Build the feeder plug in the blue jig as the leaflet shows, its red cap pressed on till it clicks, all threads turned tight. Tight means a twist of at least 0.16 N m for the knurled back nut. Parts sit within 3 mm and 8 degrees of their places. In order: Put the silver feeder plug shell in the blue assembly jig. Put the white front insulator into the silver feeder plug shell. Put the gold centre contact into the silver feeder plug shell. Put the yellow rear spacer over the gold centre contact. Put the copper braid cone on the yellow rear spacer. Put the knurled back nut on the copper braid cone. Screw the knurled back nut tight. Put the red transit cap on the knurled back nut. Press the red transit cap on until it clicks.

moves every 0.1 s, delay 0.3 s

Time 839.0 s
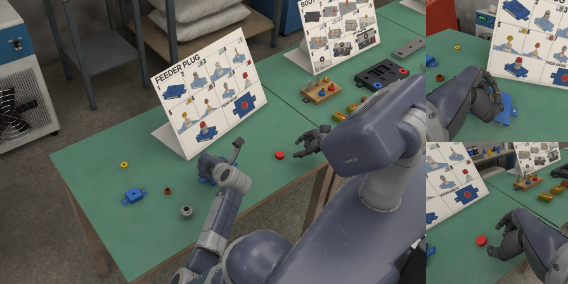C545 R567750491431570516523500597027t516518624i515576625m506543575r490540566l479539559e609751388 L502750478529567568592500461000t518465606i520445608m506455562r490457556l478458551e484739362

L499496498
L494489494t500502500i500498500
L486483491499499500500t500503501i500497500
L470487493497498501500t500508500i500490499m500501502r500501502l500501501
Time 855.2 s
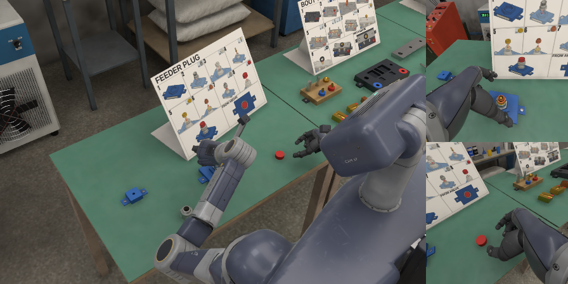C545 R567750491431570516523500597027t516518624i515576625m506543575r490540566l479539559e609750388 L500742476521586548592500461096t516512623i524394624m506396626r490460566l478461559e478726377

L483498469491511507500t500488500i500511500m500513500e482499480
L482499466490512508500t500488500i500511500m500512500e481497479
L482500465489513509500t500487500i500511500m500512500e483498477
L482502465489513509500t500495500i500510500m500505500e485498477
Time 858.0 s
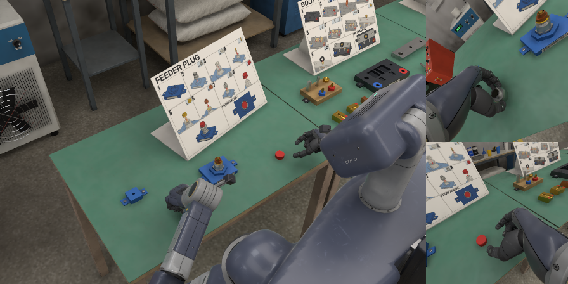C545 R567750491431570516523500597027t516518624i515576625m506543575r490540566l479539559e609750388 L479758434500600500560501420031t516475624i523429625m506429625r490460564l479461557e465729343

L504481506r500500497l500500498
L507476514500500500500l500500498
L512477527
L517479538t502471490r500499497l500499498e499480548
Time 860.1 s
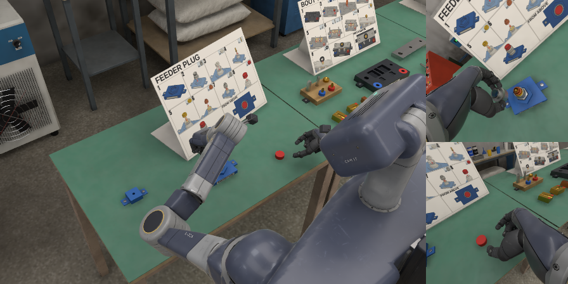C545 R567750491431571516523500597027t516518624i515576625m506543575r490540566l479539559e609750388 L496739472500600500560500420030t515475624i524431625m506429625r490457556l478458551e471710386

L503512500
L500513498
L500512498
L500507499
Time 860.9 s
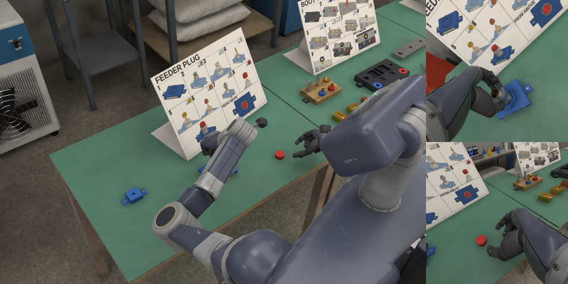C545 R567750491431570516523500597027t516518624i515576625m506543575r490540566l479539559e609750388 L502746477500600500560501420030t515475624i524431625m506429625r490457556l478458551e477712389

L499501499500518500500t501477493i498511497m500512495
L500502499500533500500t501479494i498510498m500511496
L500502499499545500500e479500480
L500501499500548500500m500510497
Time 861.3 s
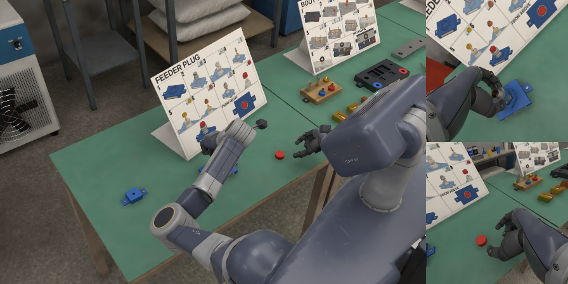C545 R567750491431570516523500597027t516518624i515576625m506543575r490540566l479539559e609750388 L502746477499600501553501415030t516475624i524431625m506430625r490457556l478458551e476712389

L500502499500546500500
L500502499500545500500t501477493m500511497e492491498
L500501499500544499500t501476493i499511497
L500501499500544499500t501475492m500512496
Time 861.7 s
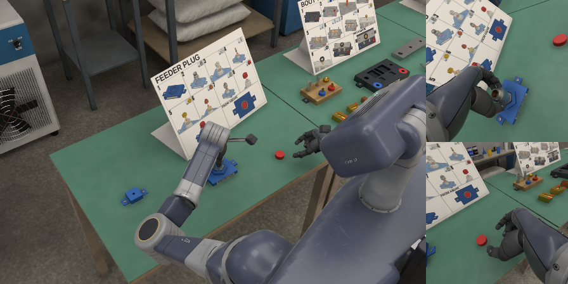C545 R567750491431570516523500597027t516518624i515576625m506543575r490540566l479539559e609750388 L502747477499600500492500400030t515476624i523431625m506430624r490457556l478458551e468711381

L500502500500545500500
L501502500500544500500t500482495i499508498m500508497
L501501499500535499500t500495499i499502500m500502500
L502501499500521499500t500501500i500499500m500499500
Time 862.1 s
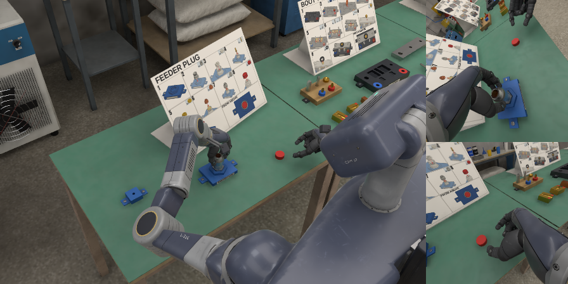C545 R567750491431570516523500597027t516518624i515576625m506543575r490540566l479539559e609750388 L502747477499600500432500426030t515476624i524431625m506430625r490457556l478458551e467708383

L501502499500503500500t500502500i500497500m500497500e501496502
L501502499500486500500i500498500e489506488
L500501498500469500500
L501500498500459500500t500499500m500501500
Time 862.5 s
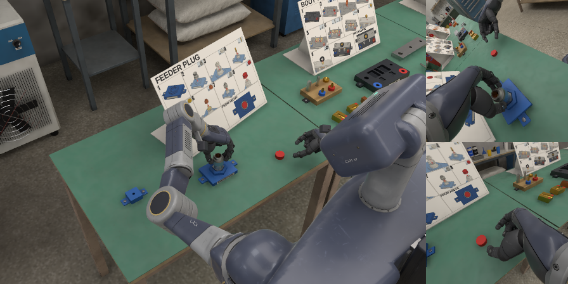C545 R567750491431570516523500597027t516518624i515576625m506543575r490540566l479539559e609750388 L502747477500600500408500460033t516479624i524430625m506430625r490457556l478458551e475701393

L502499498501454500500e493525476
L502499499501452500500r500501502l500501501e510535483
L500498500501452500500e516530492
L500499499500453500500
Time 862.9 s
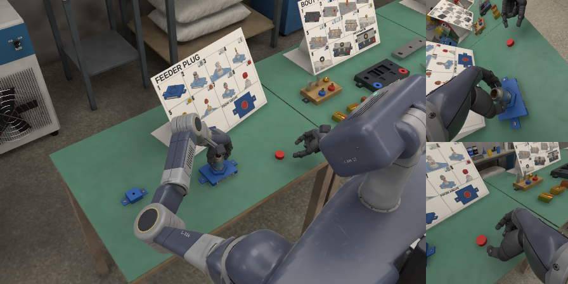C545 R567750491431570516523500597027t516518624i515576625m506543575r490540566l479539559e609751388 L502748477499600500438499422036t515479624i524428625m506428624r490457556l478458551e468707385

L500500499500452500500l500500501
L500500499500450500500
L500500499500449500500m500500501
L500500499499449500500l501500500e528490529
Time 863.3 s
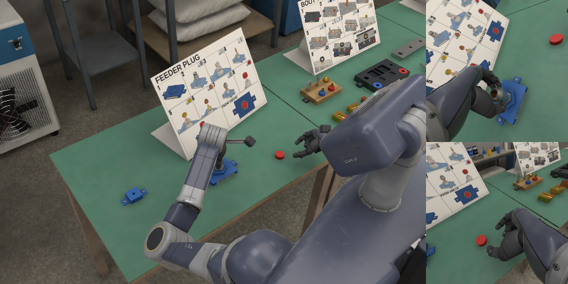C545 R567750491431570516523500597027t516518624i515576625m506543575r490540566l479539559e609750388 L502747477500600500505500400035t515479624i524428625m506428625r490458558l478459552e473718380

L500500499499449501500m500501500
L500499499499449501500m500501500r500501502l501501502
L501500498499457501500t500498500m500501500r500502508l501502507
L501500498499470501500t501481496i499508499m500509498r500502506l501501506
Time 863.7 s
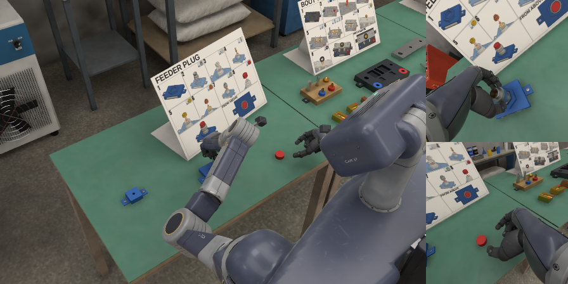C545 R567750491431570516523500597027t516518624i515576625m506543575r490540566l479539559e609750388 L502747477500600501573500432036t515479624i524428625m506428625r490458558l478459552e483718389

L500501498499488500500t503466489i498516496m499516494r500500501l501500501
L500500498500506500500t504465487i498518495m499518493r500500497
L499500497500525500500t502472490i498515496m500516494e477509486
L499500498499541500500t501474492i499513497m500515495r500500497l500500498
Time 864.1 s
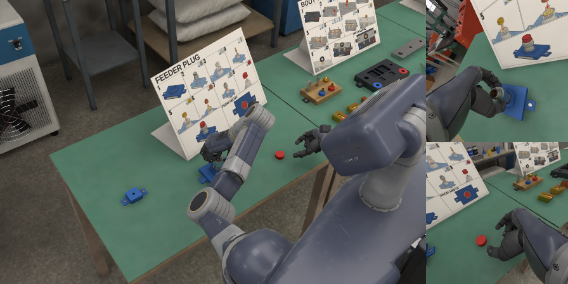C545 R567750492431570516523500597027t516518624i515576625m506543575r490540566l479539559e609750388 L502748477499600501598501480031t515476624i524430625m506429625r490460564l479461558e497712400

L499500498499548500500t500475492l500500498
L500500498500551500500r500499497l500499498e466513470
L500500498500552500500t500475492i498512497m500513496r500499497l500499498
L499500498500551500500t499478493i498510497m501511496l500499498
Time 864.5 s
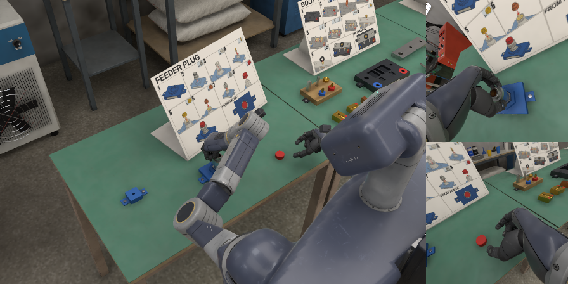C545 R567750491431570516523500597027t516518624i515576625m506543575r490540566l479539559e609750388 L502748477499600500580501440030t517475624i524431625m506430625r490460560l479460555e489715395

L499500499500550500500t499481495i498508498m501510497r500499498l500499498
L499500499500550500500t498484495m500509497e482493490
L499500499500549499500t499485496i499507498r500499499l500499499
L499500500500547499500r500499499
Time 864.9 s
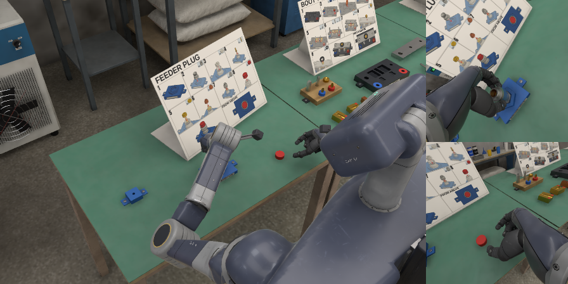C545 R567750491431570516523500597027t516518624i515576625m506543575r490540566l479539559e609750388 L502748477499600500516500401030t516475624i524431625m506430625r490459557l478459552e476719383

L499500500500547499500t499480495i499509498m500511497
L500500500500548500500t500473492i499511498m500513496
L500500500501545500500t500482495i499507498m500509497
L500500500501534499500t500496499i500501499m500502499
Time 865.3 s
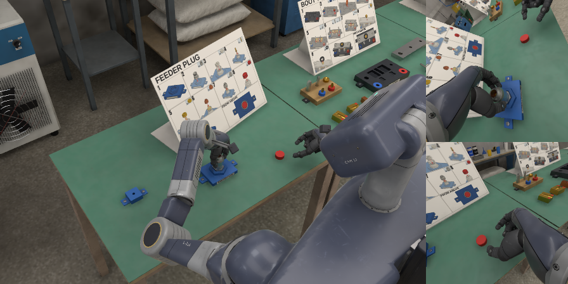C545 R567750491431570516523500597027t516518624i515576625m506543575r490540566l479539559e609751388 L502748476499600500446499416030t516476624i524431625m506430625r490458556l478458551e471715382

L501500500500520499500t500501500i500499500m500499500
L501500500500501499500t499502500i500498500m500498500
L501500499500483500500
L500500498500467500500e484519476
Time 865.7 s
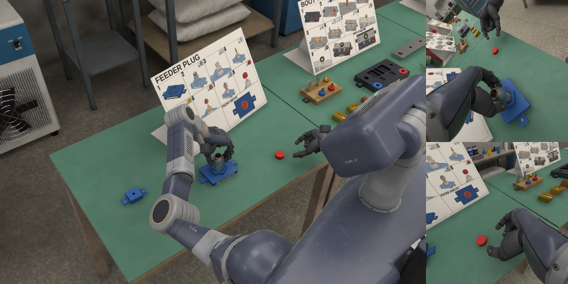C545 R567750491431570516523500597027t516518624i515576625m506543575r490540566l479539559e609751388 L502748477500600501409500458031t517477624i524431625m506430625r490457556l478458551e476706392

L500499498500457500500
L502499499501453500500i500501500e502531477
L501499499501451500500e514533485
L500499499500451499500
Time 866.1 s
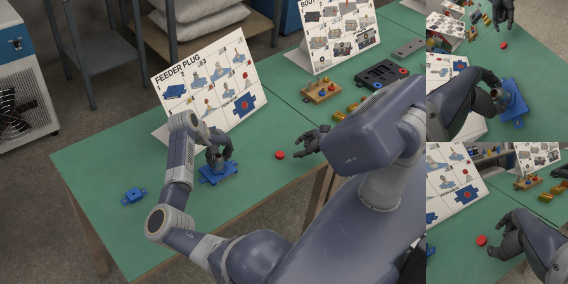C545 R567750491431570516523500597027t516518624i515576625m506543575r490540566l479539559e609751388 L502748477499600500427499431035t516479624i524429625m506428625r490457556l478458551e473710388

L500499500500451499500
L501500499500451500500
L501499499500450501500
L500499499500449501500i499500500
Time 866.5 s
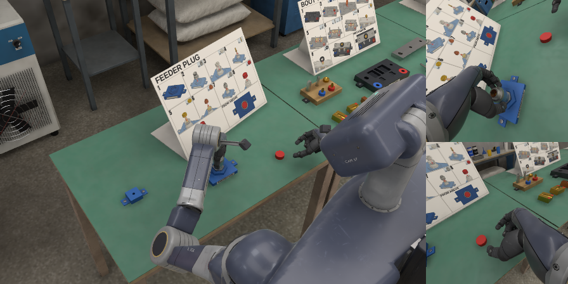C545 R567750491431570516523500597027t516518624i515576625m506543575r490540566l479539559e609750388 L502748477500600500492500400035t516479624i524429625m506428625r490457556l478458551e476722380

L500500499500448500500e528488529
L500500499499448500500
L500499499499450500500t499497500i500499500m501503500r500502510l501503509
L501499498499461501500t499493499i500502500m500503499l501503508
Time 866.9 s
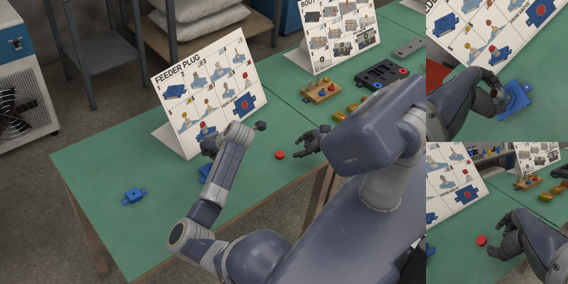C545 R567750491431570516523500597027t516518624i515576625m506543575r490540566l479539559e609750388 L502748477500600501563501422035t516479624i524429625m506428625r490457556l478458551e485723386

L501499498499475501500t501477494i499510498m500510497r500501506l501502505
L501500498499494500500t504463486i498518495m499518493r500499498l500499498
L500500498500512500500t505460483i498520494m499520492r500500497l501500497
L499499498500530500500t504463485i498520494m499521492r500500497l501500498e475513483
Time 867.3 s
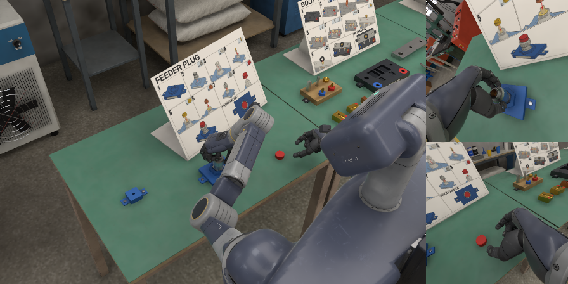C545 R567750492431570516523500597027t516518624i515576625m506543575r490540566l479539559e609750388 L502748477499600501597501477033t515477624i523429625m506429625r490460565l479461558e498715398

L499499498499544500500t502471490i498516496m500517494r500500497l501499498
L499500498499550500500t501473491i498514497m500515495l500500498
L500500498500551500500t501473491i498512497m501513495r500500497l500500498e468513471
L500500498500552500500t500476492i499511497m500511496r500499497l500500498
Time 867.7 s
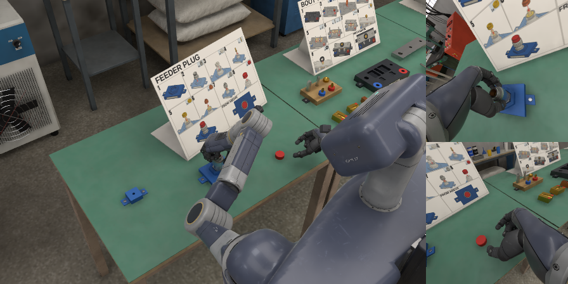C545 R567750491431570516523500597027t516518624i515576625m506543575r490540566l479539559e609750388 L502748477499600500587501451029t517475624i524431625m505430625r490459561l479461556e495717396

L500500499500552500500t499481495i499509498m501509497l500499498
L500500499500551499500t499484496i499508498m500508498
L499500499500551499500t499485496i499507498r499499498l500499499
L499500499500551499500l500499499
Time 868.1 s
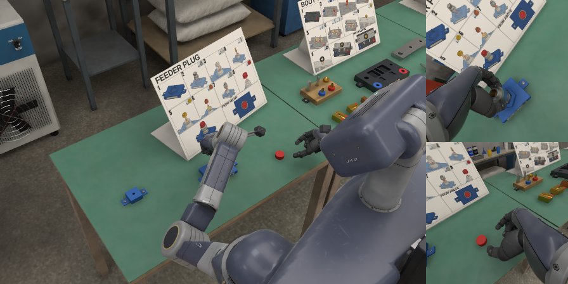C545 R567750491431570516523500597027t516518624i515576625m506543575r490540566l479539559e609750388 L502748477499600500528500404030t517475624i524431625m506430625r491459558l479460553e482723384

L500500499500550499500t500482495m500509497r499499499
L500500500500549499500t500477494i499510498m500511496
L500499500500550499500t500478494
L501499500501541499500t500491498i499504499m500504499
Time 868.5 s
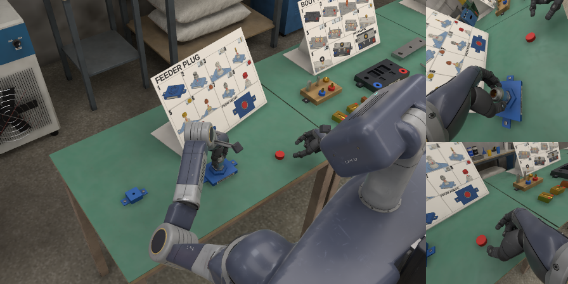C545 R567750491431570516523500597027t516518624i515576625m506543575r490540566l479539559e609750388 L502748476499600499454499411031t516476624i524431625m506430625r490458556l478459551e475720381

L501499500501527499500t500501500i500499500m500499500
L501499499500515500500t500502500i500498500m500498500
L501499499t499501500i500498500m500498500
hold
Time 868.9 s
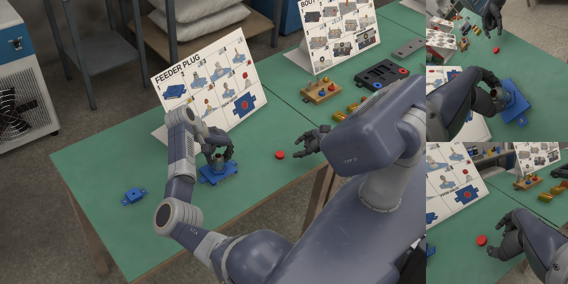C545 R567750491431570516523500597027t516518624i515576625m506543575r490540566l479539559e609750388 L502748477500600500410500457031t517477624i524431625m506430625r490457556l478458551e478709392

Li499500500
Li500501500
L501499499501493500500
L500500499501484500500t499498499
L500500498500471500500e486520478
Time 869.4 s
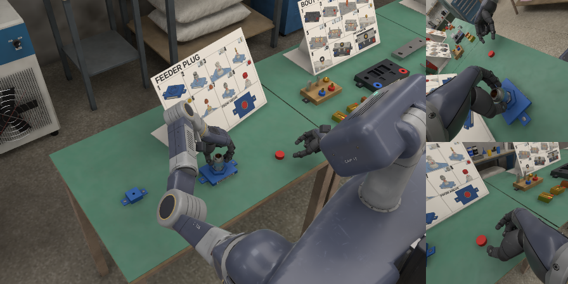C545 R567750491431570516523500597027t516518624i515576625m506543575r490540566l479539559e609750388 L502748477500600500406500465036t517479624i524429625m506428625r490457556l478458551e480705395

L500500498500458500500
L501499499500452500500
L501499499501451499500
L501499499501451499500
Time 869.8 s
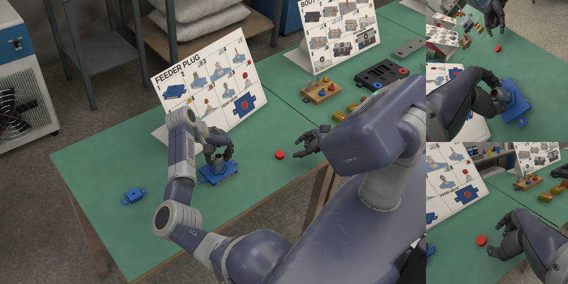C545 R567750491431570516523500597027t516518624i515576625m506543575r490540566l479539559e609750388 L502748477499600500418499443035t515479624i524429625m506428625r490457556l478458551e476711389

L501499499500451500500t501499500
L500499500500451500500
L500500499500450500500e518500515
L500500499500449500500t500500501
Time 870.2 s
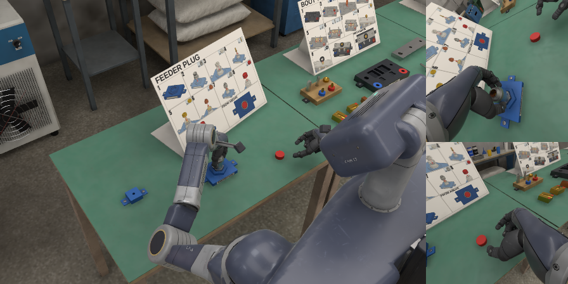C545 R567750491431570516523500597027t516518624i515576625m506543575r490540566l479539559e609750388 L502748477500600500478500403035t515478624i524429625m506428625r490457556l478458551e475721380

L500500499500449501500
L500499499499449501500
L500499499499449500500t499499500i500499500r500501502l500501502e535479533
L501500498499457500500t499498500i499500500r500502510l501503509
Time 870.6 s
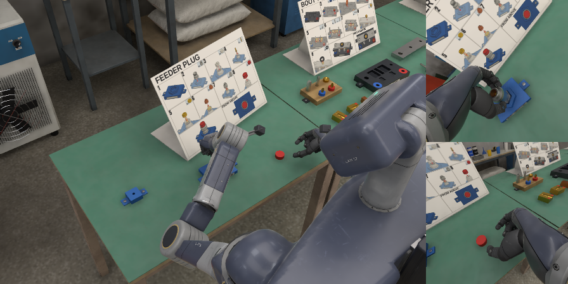C545 R567750491431570516523500597027t516518624i515576625m506543575r490540566l479539559e609750388 L502748477500600501550501414035t516478624i524429625m506428625r490457556l478458551e483722385

L501499498499470501500t501481495i499508498m500508497r500502508l501502507
L500499498500488501500t503466488i498517496m500516495r500500503l501500502
L500499498500506500500t505459482i498521494m499521492r500500497l501500497
L499499498500525500500l501500497
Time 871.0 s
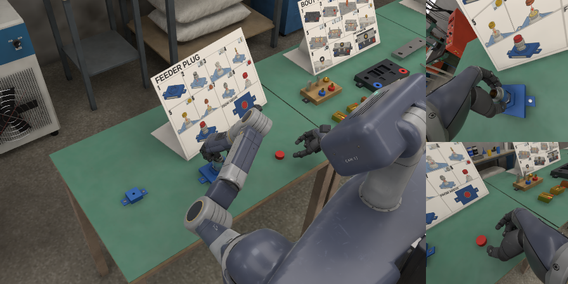C545 R567750492431570516523500597027t516518624i515576625m506543575r490540566l479539559e609750388 L502748477500600501595500469035t515478625i524429625m506428625r490459559l478460554e496715398

L499499498499541500500t505461483i497521493r500500497l500500498e468516477
L499499498499548500500t503468488i498518495m500516494r500499497l500500498
L499500499500551500500t502469488i498517495l500499498
L500500499500551500500t500474491i499514496m501512496r500499497l500499498
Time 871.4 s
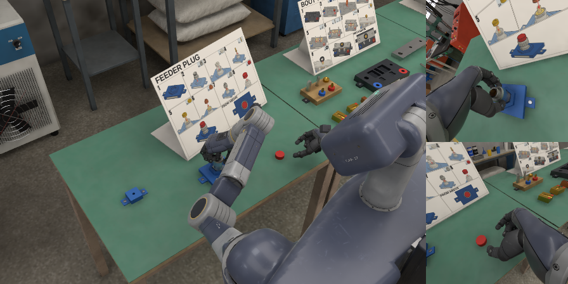C545 R567750491431570516523500597027t516518624i515576625m506543575r490540566l479539559e609750388 L502748477499600501593501463029t515474624i524430625m505429625r490459561l479461555e496716397

L500499499500551500500t499480494i499510498m501509498l500499498e474503477
L500499499500551499500t498484496i499508498m501507498r500499498
L500500499500550499500t498487497i499506499m501506499l500499499
L500500500500549499500t499490498i499505499m501505499r500499499l500499499
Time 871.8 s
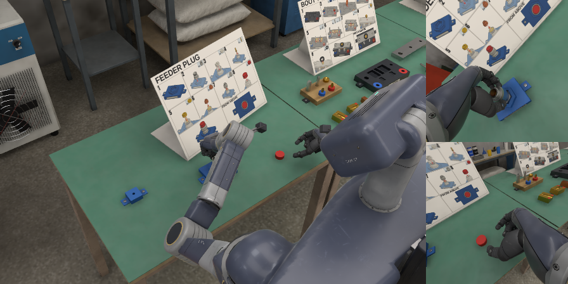C545 R567750491431570516523500597027t516518624i515576625m506543575r490540566l479539559e609750388 L502748477499600500543500410029t517475624i524430625m505430625r490459558l479460553e482722385

L500499500500549499500t500486497i499506499m500506498
L500499499500549499500t500480495i499509498m500508497
L500500499500550499500t501478494i498510498m500509497
L501499500500545499500t500488497i499505499m500505499
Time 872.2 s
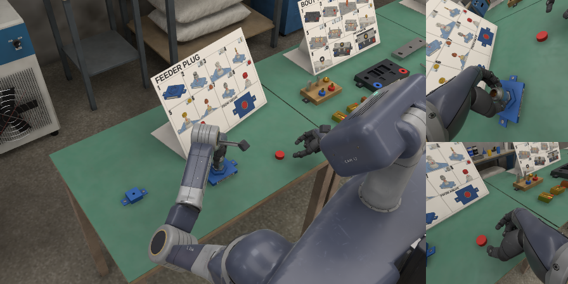C545 R567750491431570516523500597027t516518624i515576625m506543575r490540566l479539559e609750388 L502748477499600500469499405031t515476624i524431625m506430625r490458556l478459551e475720381

L501499500501533499500t500499500i500501500m500501500
L502499500501516499500t500502500i500498500m500498500
L501499499500497500500t499502500i500497500m500497500
L501500499500479500500
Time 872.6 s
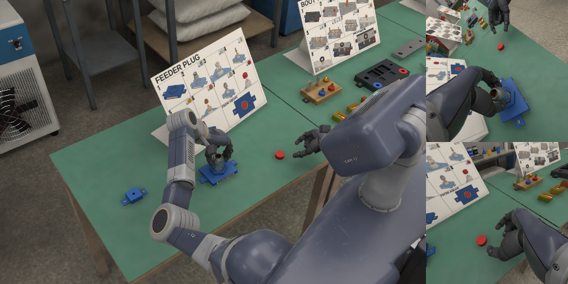C545 R567750491431570516523500597027t516518624i515576625m506543575r490540566l479539559e609750388 L502748477499600500414499449031t516476624i524431625m506430625r490457556l478458551e477709391

L500500498500462500500i500499500m500499500e485524473
L500499498500453500500
L501499498500451500500i500501500
L501499499500451499500r500501504l500500502
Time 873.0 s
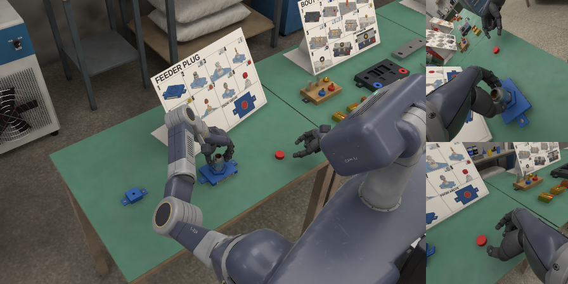C545 R567750491431570516523500597027t516518624i515576625m506543575r490540566l479539559e609750388 L502748477500600501414500448037t515480625i524428625m506427625r490457556l478458551e477710390

L501499500501451500500
L501499500501451500500t500501500l500500502
L501499499500451500500l500500501e516502513
L500500499500450500500l500501501
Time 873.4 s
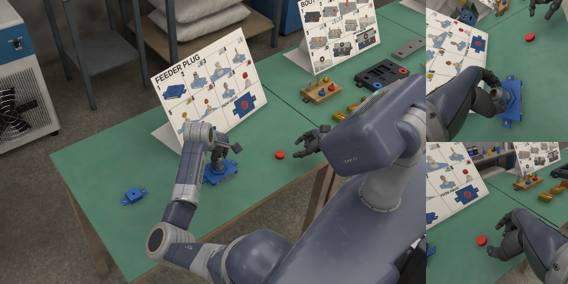C545 R567750491431570516523500597027t516518624i515576625m506543575r490540566l479539559e609750388 L502748476500600500471500404036t515479624i524428625m506427625r490458557l478458551e474719380

L500500500500449500500r500501501
L500500499499448500500e530487531
L500499499499448501500r500501501l501500501
L500499499499453501500t500495500i500504500m500505500r500501506l501502506
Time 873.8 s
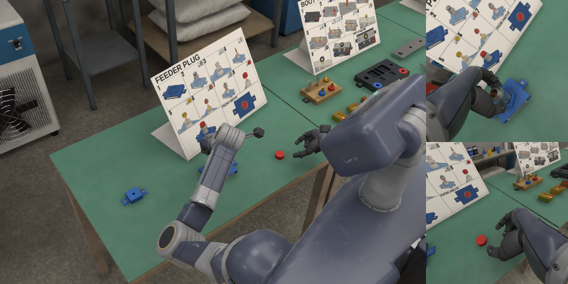C545 R567750491431570516523500597027t516518624i515576625m506543575r490540566l479539559e609750388 L502748477500600501543501410037t515480625i524429625m506427625r490458560l478459553e481721384

L501499498499465500500
L501499497499480500500t500497500i500501500m500501500r500500504
L500499498500499500500t502481495i499508498m500507497r500499499l501499500
L500500498500518500500t504468489i498515496m499515494r500500497l501500497
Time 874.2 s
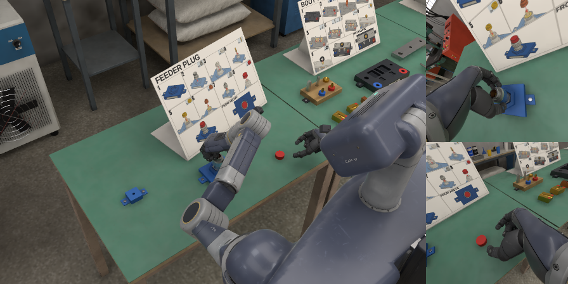C545 R567750491431570516523500597027t516518624i515576625m506543575r490540566l479539559e609751388 L502748477500600501593501464035t515479625i524429625m506428625r490460562l478460555e495715397

L500500498500535500500t504467488i498516495m499516494r500500497l501499497e472514480
L500499498500546500500i497517495m499517494r500500497
L499499499500550500500t502471490m500515495r500500497l501500498
L500499499500551500500t501473491i498516496m500514495r500500497l500500498e469510472
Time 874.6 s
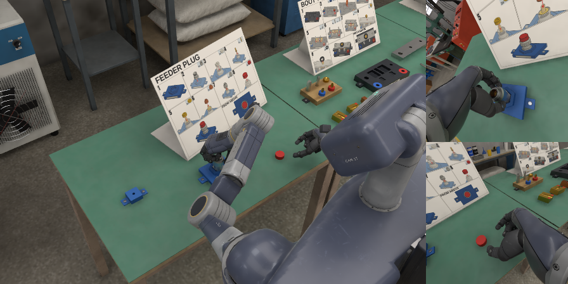C545 R567750492431570516523500597027t516518624i515576625m506543575r490540566l479539559e609751388 L502748477500600501595500468030t515475624i524431625m506429625r490460564l479461558e496715398

L500499499500551500500t500475492i499513497m501511496r500500497l500500498
L500500499500551500500t499479494i499511497m501510497r500500497l500500498
L500499499500550500500t499482495i499509498m501508498l500499498
L500499499500549499500t499486496i499508498m500507498r500499498l500499498
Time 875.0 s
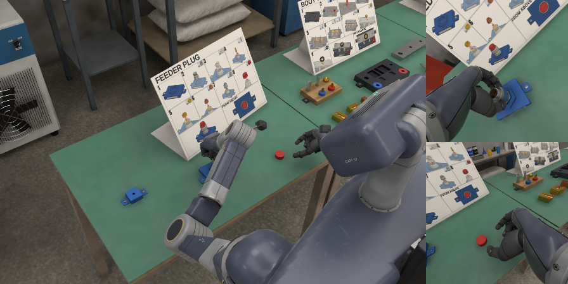C545 R567750491431570516523500597027t516518624i515576625m506543575r490540566l479539559e609750388 L502748477500600500550500413029t517475624i523431625m505431625r490460561l479461555e482721386

L500500499500548499500t499487497i499507498m500506498l500499498
L500499500500548499500t500488497r499499498
L500499500500550500500t500484496i498508498m500508497r499499499l500499499
L500499500500549500500t500485497i499507499m500507498
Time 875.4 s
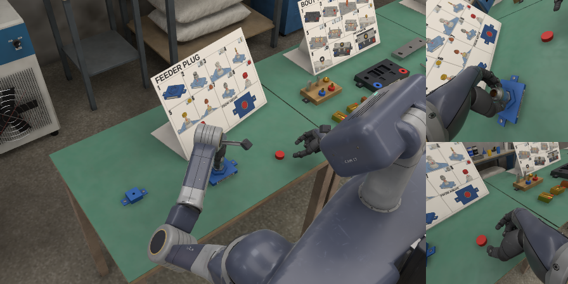C545 R567750491431570516523500597027t516518624i515576625m506543575r490540566l479539559e609750388 L502748476499600500476499403030t515476624i524431625m506430625r491460558l479460553e474720380

L500499499501537499500t500495499i500502500m500502500r500500501
L501499499501524499500t499501500i500499500m500499500l500501501
L501499499500513500500t499502500i500498500m500497500
Li500498500r501500500
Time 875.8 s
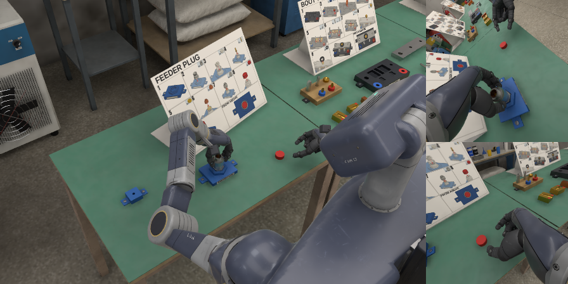C545 R567750491431570516523500597027t516518624i515576625m506543575r490540566l479539559e609750388 L502748477499600500417499444031t516477624i524431625m506431625r490459557l478459551e476710390

hold
hold
L500500499500491500500
L500500499500481500500e488513485
